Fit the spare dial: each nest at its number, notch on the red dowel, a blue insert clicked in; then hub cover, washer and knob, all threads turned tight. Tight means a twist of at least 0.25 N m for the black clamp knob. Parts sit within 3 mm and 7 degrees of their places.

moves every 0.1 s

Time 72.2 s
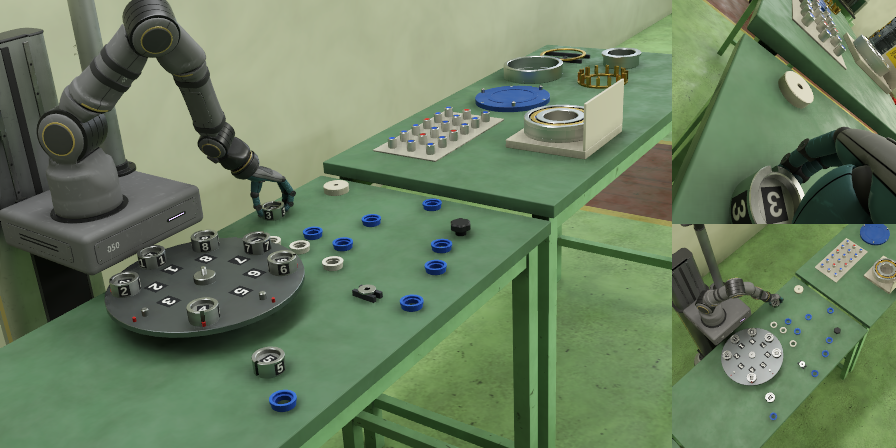C524 R448688705500600500590500543044t512512604i520569605m506568605e411574653

R506474491500505499500e475477507
R511466481500511500500e466472509
R521463462500523500500e461471510
R529463444501534500500e462475510
R532469429501542499500e469482507
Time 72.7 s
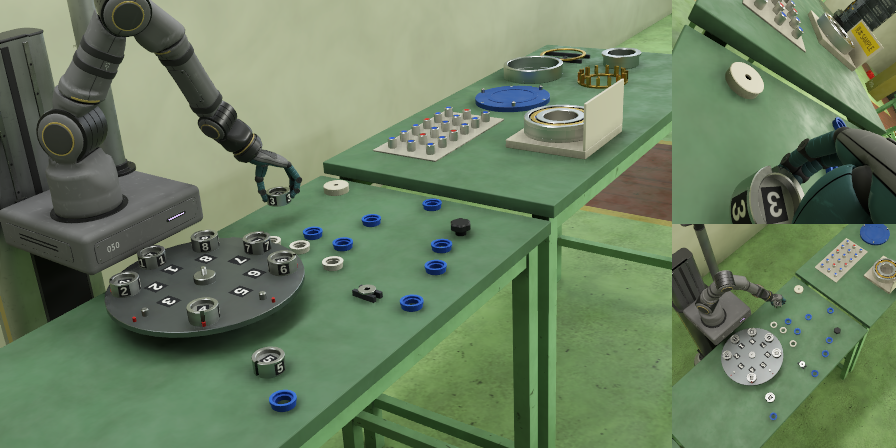C524 R454676695500600500597500523044t512511604i520568605m506568605e398564655

R529475420500546499500e478488503
R522482415500547500500e487494498
R515486412500548500500e493497494
R506490411500549500500e496499491
R499492411499549500500e499501490
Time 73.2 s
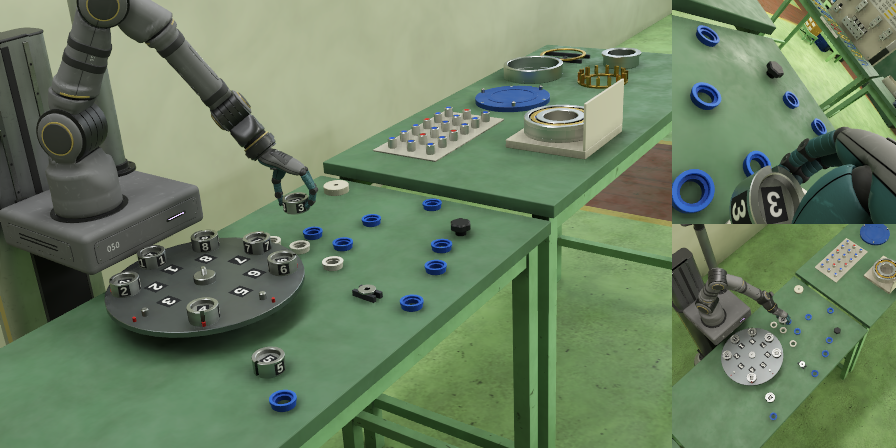C524 R464669662500600501591500459044t512511604i520568605m506568605e392561654

R490494412499549501500
R483495415500549501500
R476497418500549501500
R470498421499549500500
R463499426499549500500
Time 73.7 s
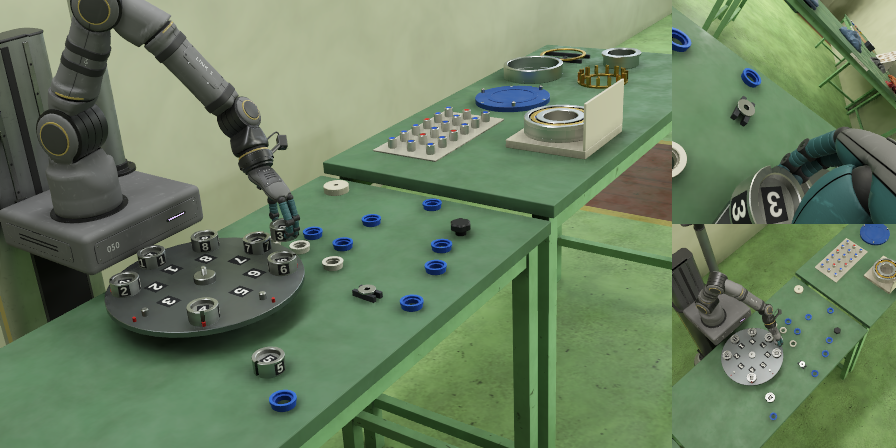C524 R459667628500600501543501410044t512511604i520568605m506568605e392562649

R458499431499549501500
R453499437500549501500
R449499442500549501500
R446500448500548501500
R444500454499548501500
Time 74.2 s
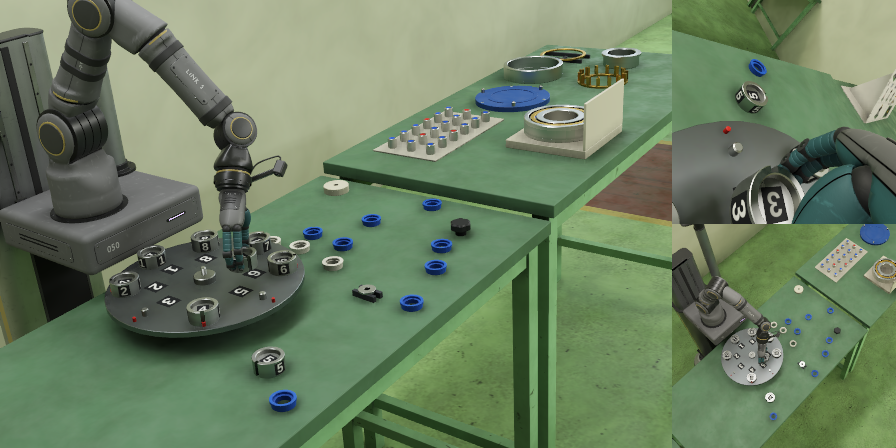C524 R441667602500600501475501403044t512511604i520568605m506568605e393563644

R444499461499548500500
R444499467500549500500
R444499473500549500500
R444500477500548501500t504534490
R446502482500548501500e496507479
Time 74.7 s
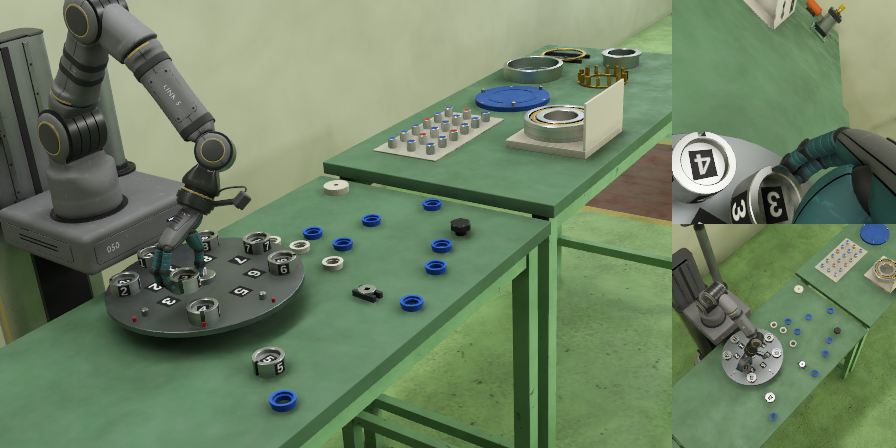C524 R418667587501600500419501441044t512511604i520568605m506568605e392565637

R450505487500546501500
R460509492500538501500
R472511495500527500500
R485509498500515500500
hold
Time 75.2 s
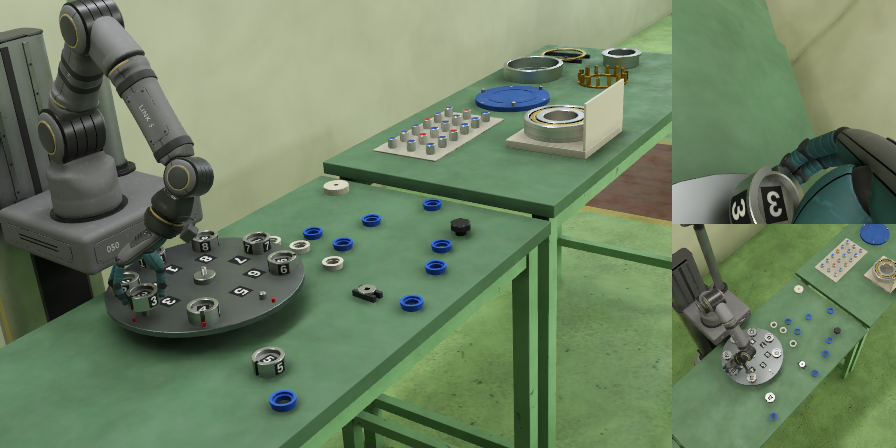C524 R403671583500600500401500487044t513512604i520569605m506568605e392568630

R498501500
hold
hold
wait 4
R500502501
R501505502
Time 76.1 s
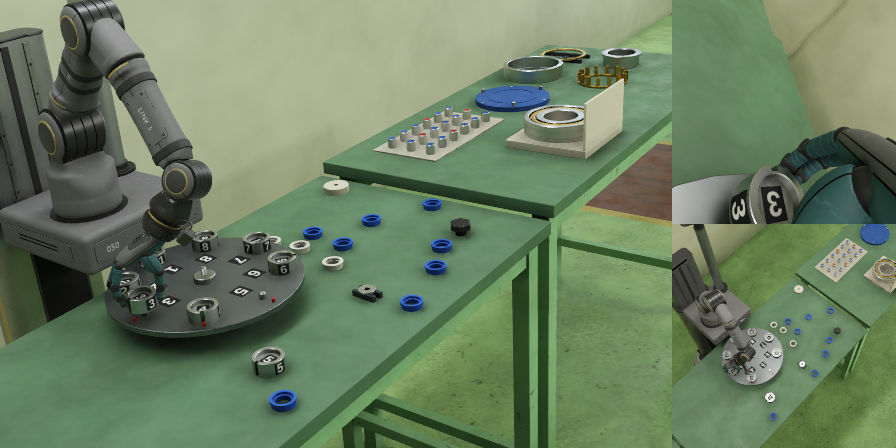C524 R402672584500600500401500489044t513512604i520569605m506568605e392568630

R501508502
R501509501
R500510500
R500509500500499500500
R500506500
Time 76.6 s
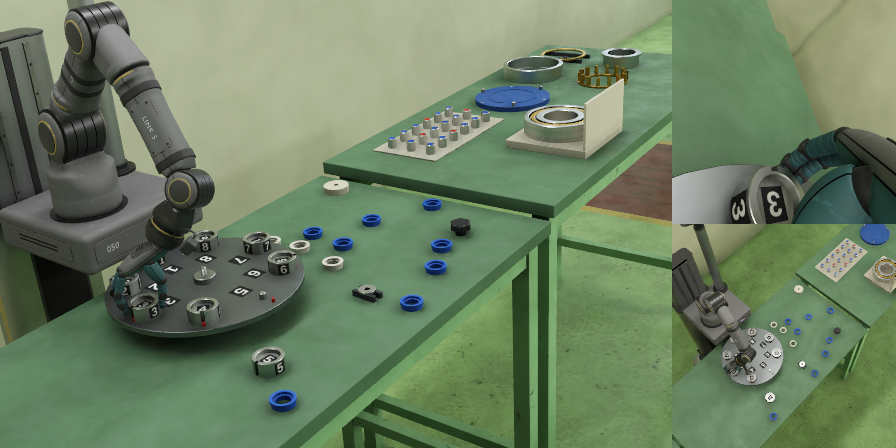C524 R403676584500600500401500488044t513512604i520569605m506568605e394570628

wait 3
Rt501518497i499491499m500491498
R500499500t499500500i500499500m500499500
R500494500t500499500i500501500m500501500
R501488499t500499500i500502500m500502500
R505481496500496500500t500499500i500502500m500502500
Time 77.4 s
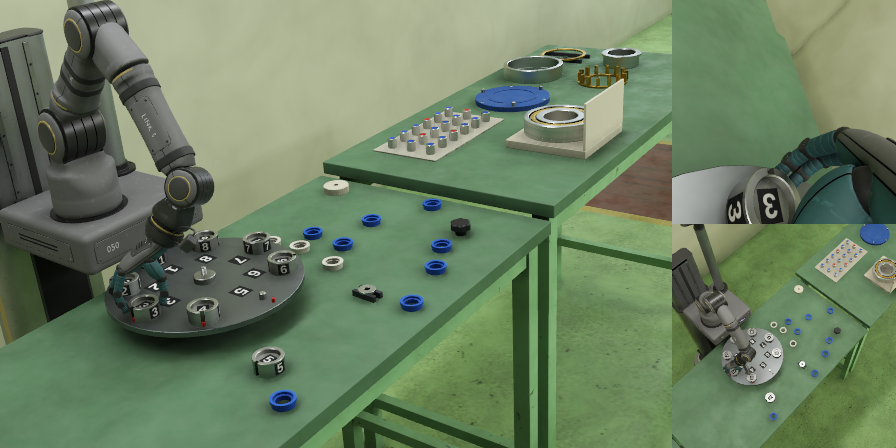C524 R403674584500600500401500488049t513509605i520571605m506570605e393570629

R511478493500491500500t500498500i500503500m500502500
R522483486500481500500t500491500i500508500m500508500
R532490480500473500500t500489500i500511500m500511500
R538497476500467500500t500492500i500507500m500507500
R541499474500464500500i500501500
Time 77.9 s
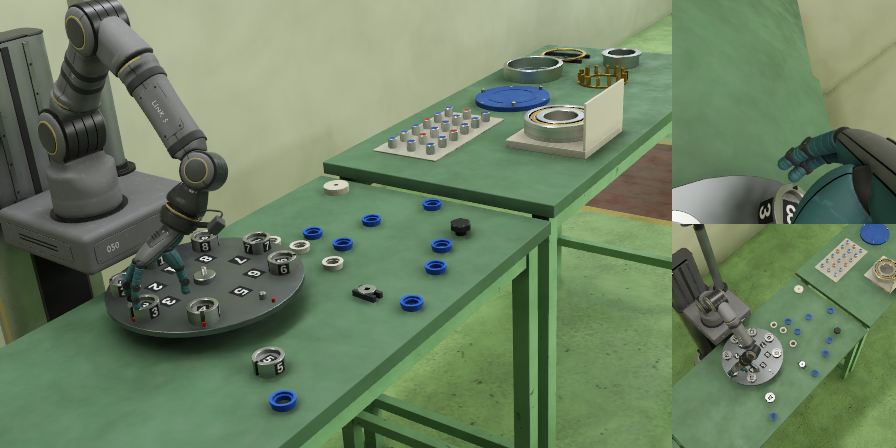C524 R414669578500600501409500458069t513499605i520581606m506581606e394569631

R542500474500463500500
R542500474499463500500m500499500
R542500473499463500500t500501500e505508493
R542500473499464500500
R542500473500464499500
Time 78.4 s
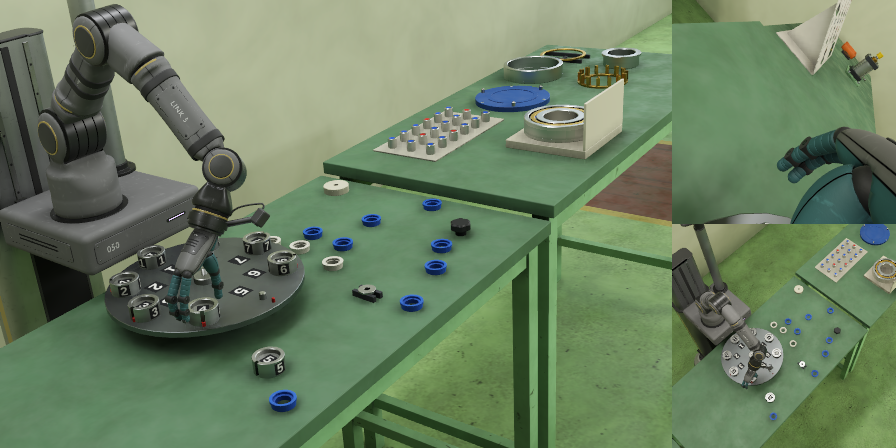C524 R431669567499600500443500418068t513499605i520580606m506580606e397572629

R542501473500463499500
R542503474500463499500
R542507474500463499500
R541514475500465499500
R537522476500468499500
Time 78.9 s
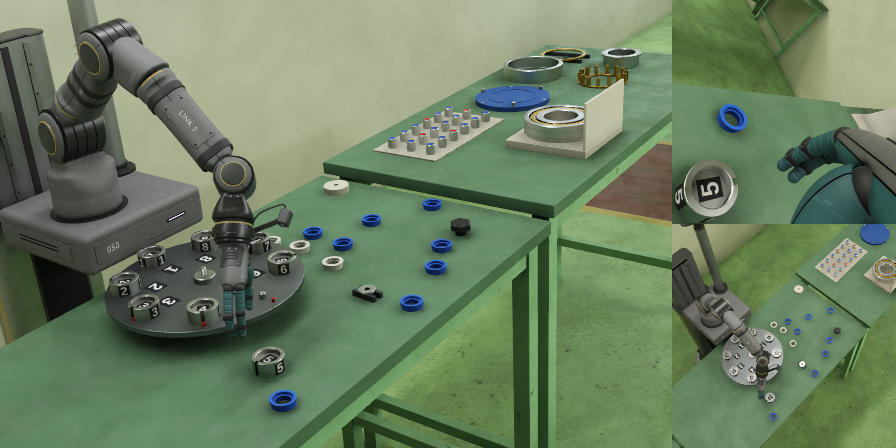C524 R449672557499600501491501400068t513499605i520580606m506580606e399577624

R528528481499475499500
R518530488499484499500
R509523494500491499500
hold
hold
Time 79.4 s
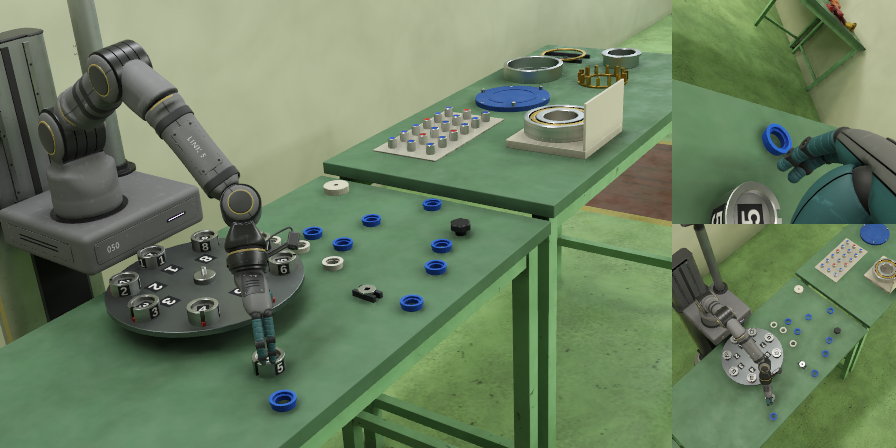C524 R455681554500600501510501401068t513499605i520580606m506580606e402585619

hold
hold
R499509500t500504500i500496500m500496500
R500517501499501500500
R500522501t500504500i500496500m500495500
R500520501t500504500i500496500m500495500
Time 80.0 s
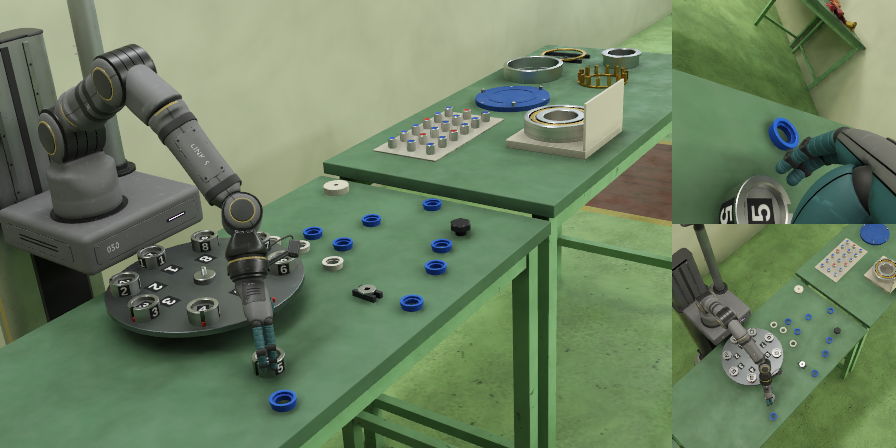C524 R455686554500600500510500400060t513503605i520576606m506576606e404588618

R500513500500500500500t500504500i500496500m500495500
Rt500504500i500496500m500495500
Rt500504500i500496500m500495500
Rt500504500i500496500m500495500
Rt500504500i500496500m500494500
Rt500499500i500495500m500500499
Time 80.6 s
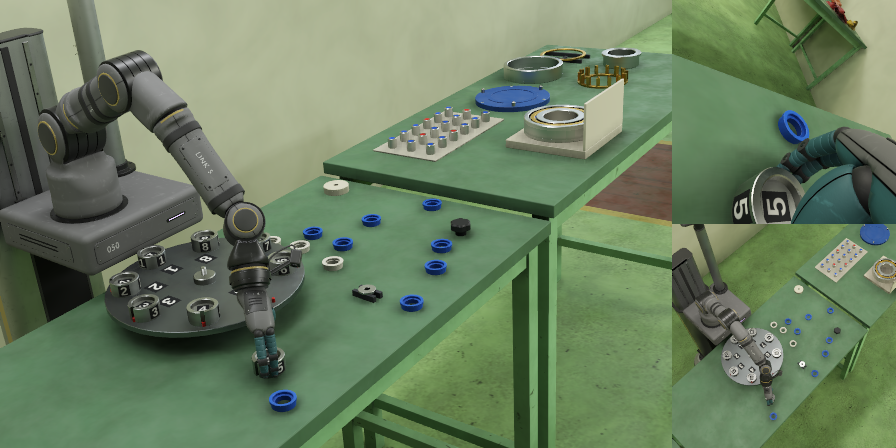C524 R455689554500600500510500400048t513508605i520569606m506568606e406590618

Ri500495500
Rt500505500i500498500m500496499
Rt501520498i499493499m500490498
Rt502532494i498488498m499485497
Rt502534492i498485497m499484496
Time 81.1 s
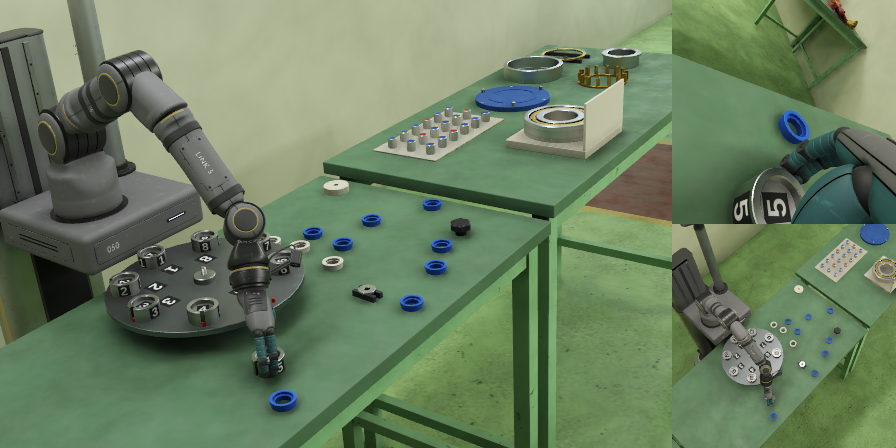C524 R455689554500600500510500400045t513509605i520567605m505567605e406590618

Rt502534491i498484497m499482495
R499498499i499483497
R499496499
R500490500
R500483500500499500500e491490500
R500473503500495500500e486482502
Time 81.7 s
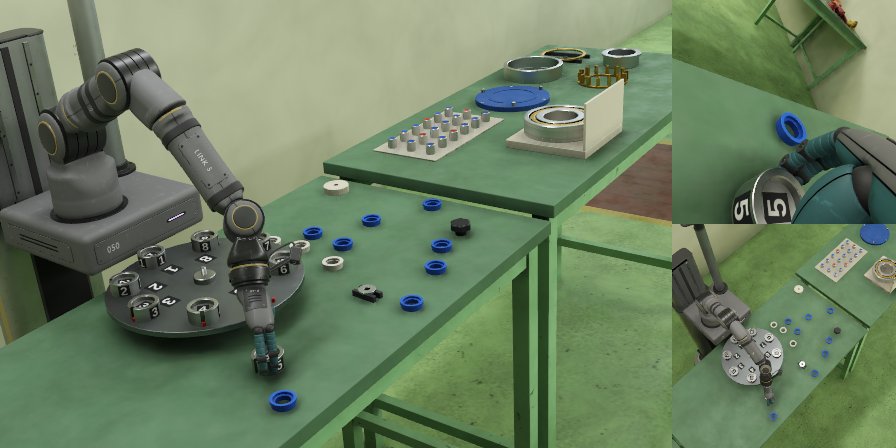C524 R455687554500600500510500401044t513510605i520566605m505567605e405588618

R499464507500490500500e481474505
R498462514500482500500e477468509
R498466520500474500500
R498474524500468500500
R497481526500465500500
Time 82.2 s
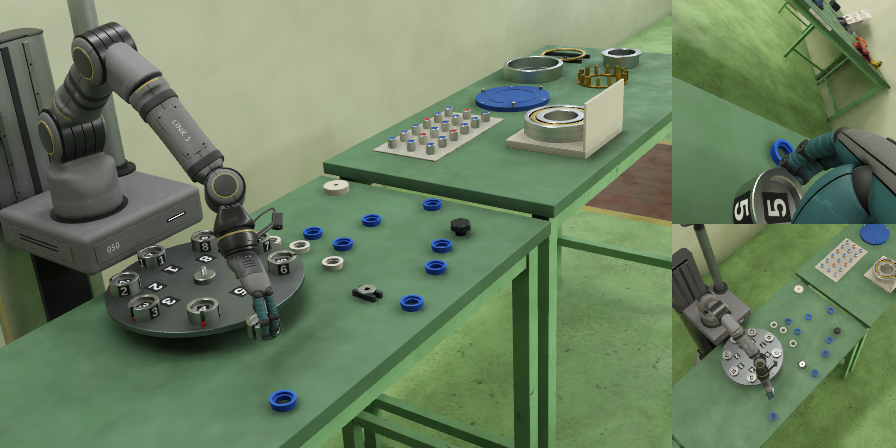C524 R455674560500600500536500407044t513510605i520566606m505567605e396577621

R497487527500464500500
R497492528501463500500
R498496528501463500500
R498498528501463500500
R498498528500463499500
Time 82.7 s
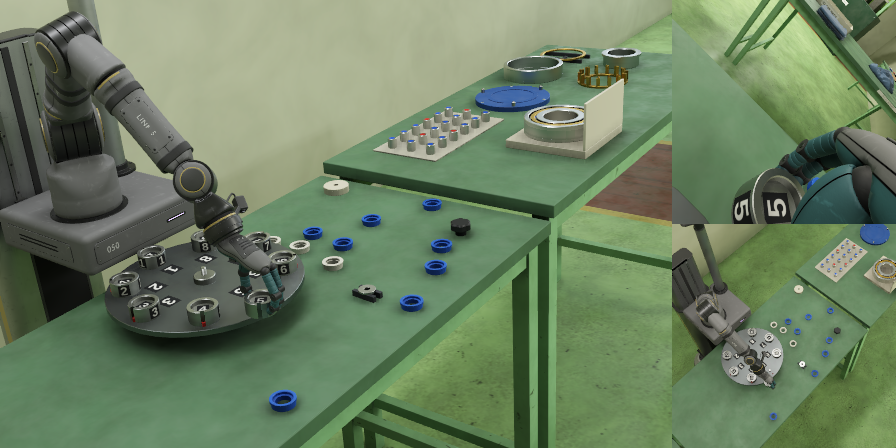C524 R454671571499600500577501437044t513510605i520566606m505567605e382573617

R498497527500462499500
R499496527500462499500
R499496526501462499500
R499496526501463498500e452553469
R499497526501464498500e463553475
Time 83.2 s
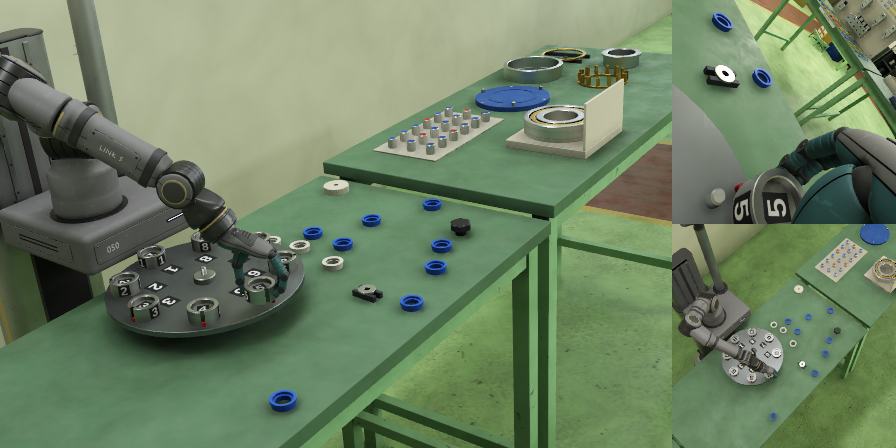C524 R453671582499600500599501485044t513510605i520566606m505567605e360587603

R499498523501469499500
R499499518501475499500
R499500511500484499500
hold
R499499502500497500500
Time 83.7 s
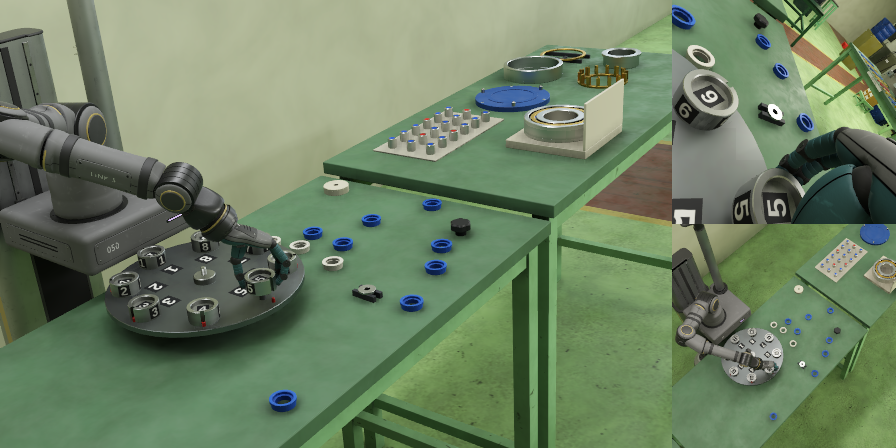C524 R452671589500600500598500518044t513510605i520566606m505567605e354600598

hold
Rt501533491m501482495
hold
R500501500
R500504501
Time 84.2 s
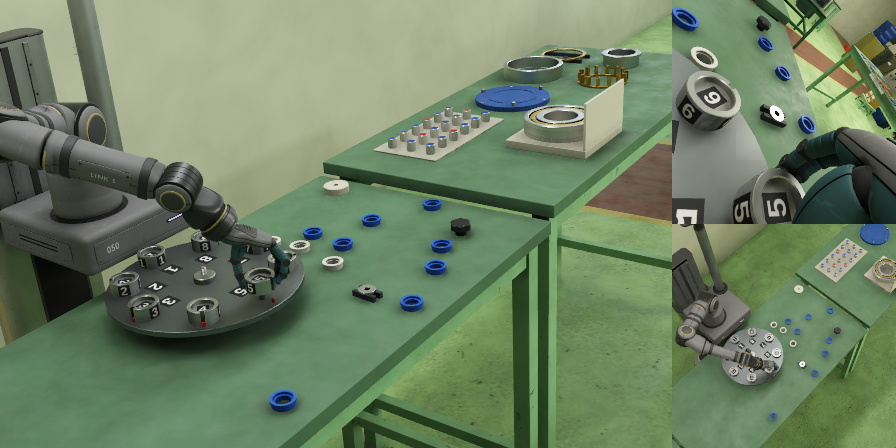C524 R452671589500600500598500518044t512510605i521566606m506567605e354600598

R500507501
R500510501
R500511500
R500510500
R500507500
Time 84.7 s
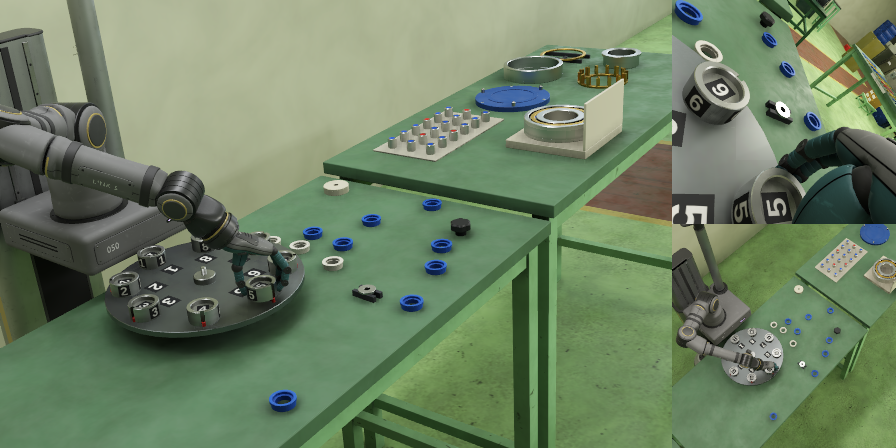C524 R452675590500600500598500518044t512510605i521566606m507567605e355601597

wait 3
R500500500t503533491
hold
R500501500t502526495i498488498m499486497
Rt501509499i499496499m500495499
R500499500t500499500i500501500m500501500
R500494500t500499500i500501500m500501500
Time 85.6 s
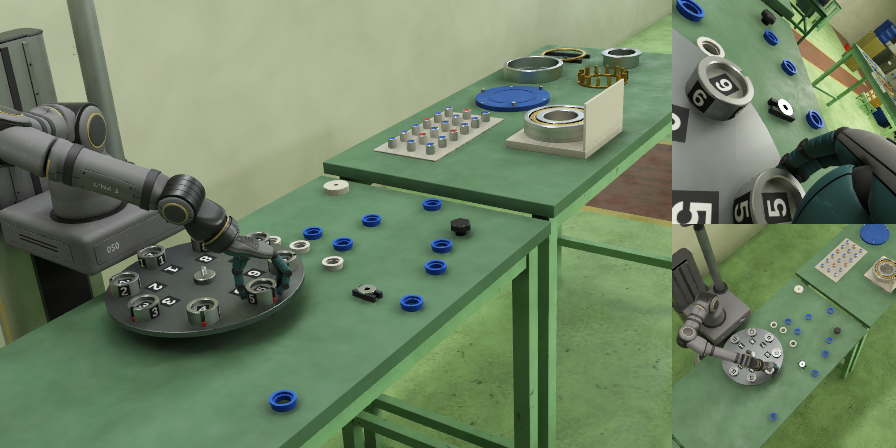C524 R452676590500600500598500518047t512508605i521567605m506568605e355602597

R500488499t500499500i500502500m500502500
R501480493500503500500t500498500i500502500m500502500
R502477483500508500500t500495500i500505500m500505500
R505482465500518500500t500492500i500509500m500509500
R507490449500527500500t500495500i499507500m499506500e514486503
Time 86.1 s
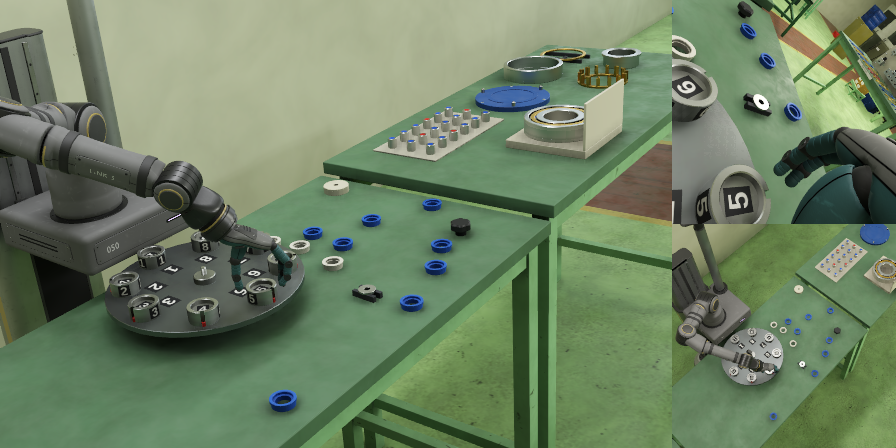C524 R453670583500600500600500506061t512502605i521575606m506576605e355598598

R509496437500534500500e523487502
R510498432500536500500t500501500e529489502
R510499430500537500500e535491502
R509500430499537500500e539496501
R510503430499538500500
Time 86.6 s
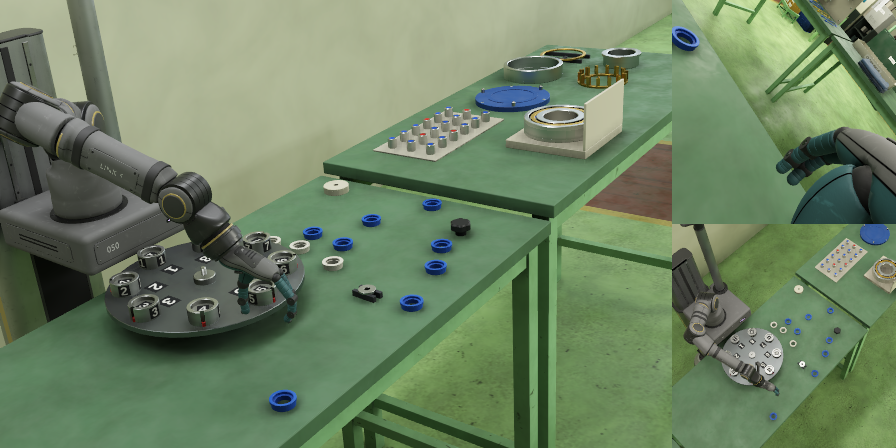C524 R457669556500600501590501457063t512501605i520577606m505577605e367594599

R510507431499537500500
R510514433499536500500
R509522438498533500500
R506528453498525500500
R504530470498517500500
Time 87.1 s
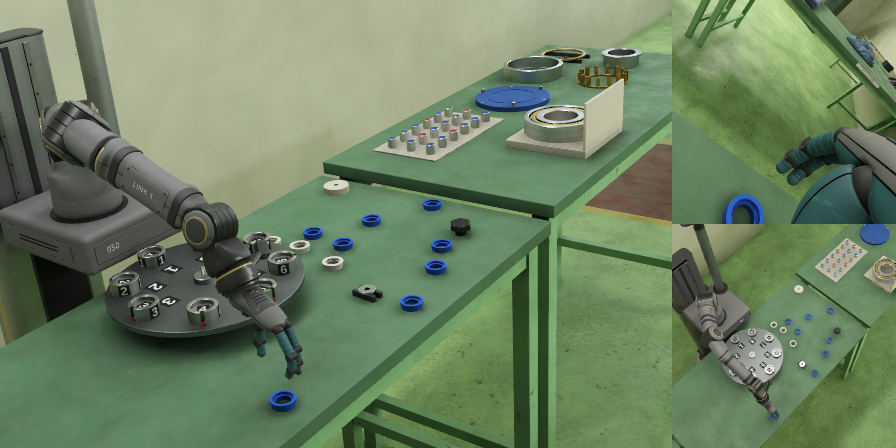C524 R461677531500600501562501422063t512501605i520577606m505577605e386604599

R502523485
hold
hold
hold
hold
hold
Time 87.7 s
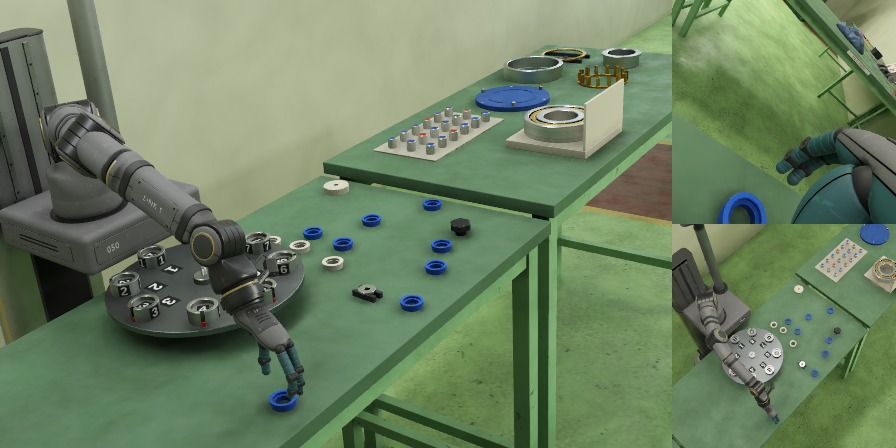C524 R462681529500600500558500419063t512501605i520577606m505577605e390610599

R499510501t500504500i500496500m500495500
R499519502499500499500
R499524502i500496500m500495500
R500521501t500503500i500496500m500495500
R500514500t500504500i500496500m500495500
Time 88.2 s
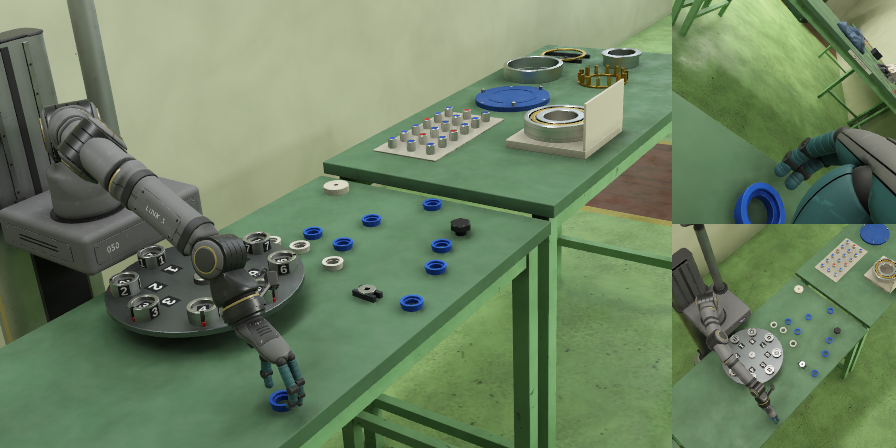C524 R462688529501600499558499419054t512505605i520572605m505571605e390612599

Ri500496500m500495500
Rt500503500i500495500m500495500
Rt500504500i500495500m500495500
R500500500t500504500i500495500m500495500
Rt500504500i500495500m500495500
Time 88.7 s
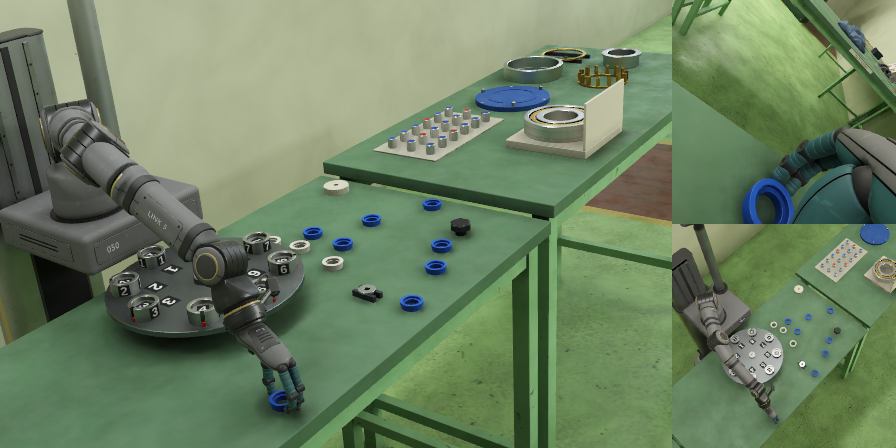C524 R462690529501600499558499419041t513511605i520565606m505563605e391613599

Rt500504500i500495500m500495500
Rt500500499i500494500m500497500
Rt500499500i500494500m500500499
Rt500503499i500499499m500498499
Rt501510499i500499499m500496499
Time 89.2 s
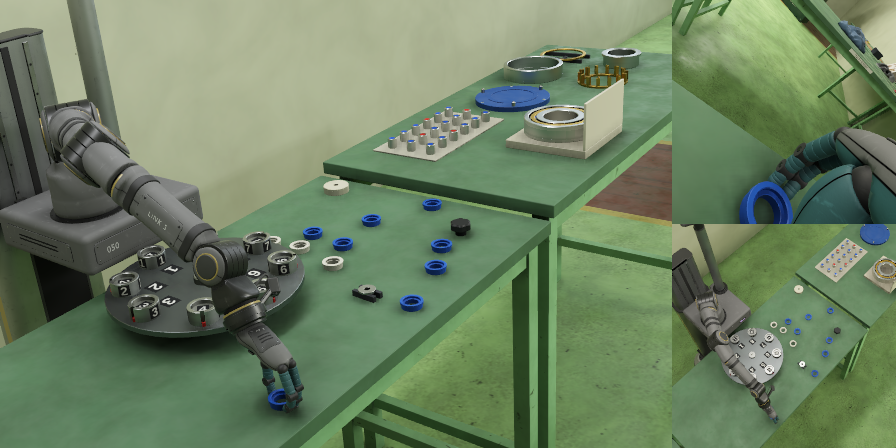C524 R462690529501600499558499419037t512510604i520559606m505560605e391614599

Rt501512499i500499499
R500498500501500501500t501508500
R500496500t500508500i499496500m500495499
R500491500
R499484500t500508499
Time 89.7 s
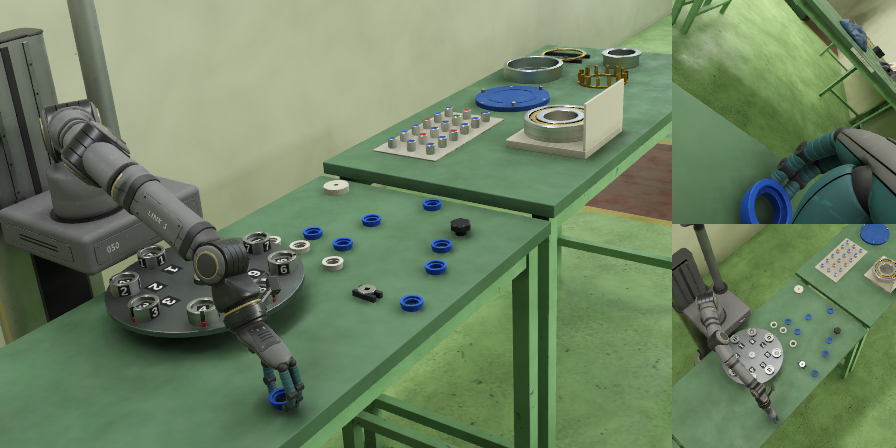C524 R462689529500600500558500419035t513512605i520561606m505560606e391613599

R496472501500499500500
R490461502500497500500t500509499m500495498e482472498
R475454505500493500500e464462497
R460453509501489500500e447458499
R445461513501485500500t500510499i500495499e435461500
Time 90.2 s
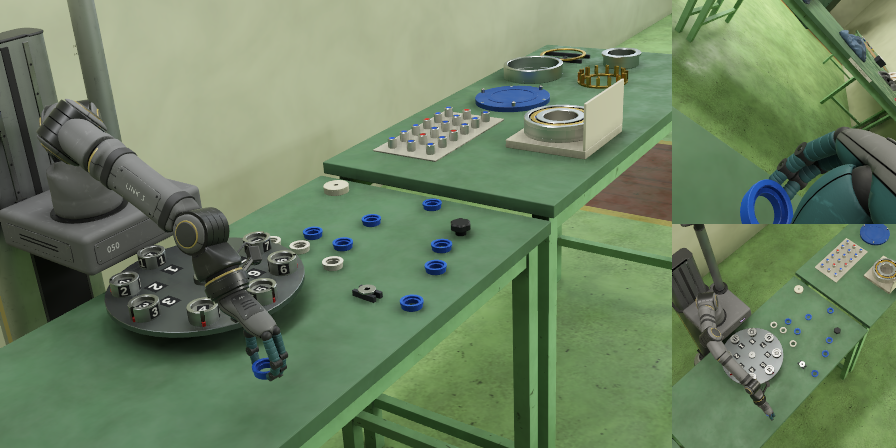C524 R455674530500600500563500422035t513512605i520561606m505560605e381601598

R435472516501482500500t500511498m500494498e427470504
R429484517500480500500e423484506
R426492518500479500500i499495499e421497509
R426497518500478500500
R428498517501479500500
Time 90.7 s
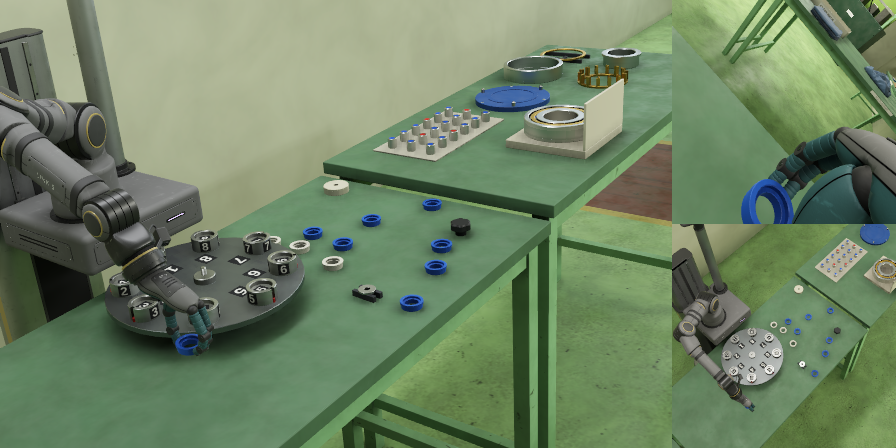C524 R427667536500600500582500442034t512513604i520560605m505560605e351594600

R438499515501482500500
R452499512501486500500
R471500507500491500500
R486500503
hold
